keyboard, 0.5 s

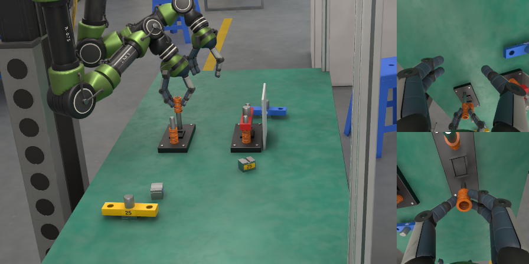R -113 682 1793, 0 100 0, -97 0 25, 16, tips 0 -17 145, 12 17 146, -12 16 146. L -20 652 1983, 0 100 0, 83 0 -57, 70, tips 0 44 145, 12 -43 147, -12 -43 147. Base. Camera 794, -3 40 91, 100 7 0

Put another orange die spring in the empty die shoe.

R> a1 f44 s1 x15 L> x1
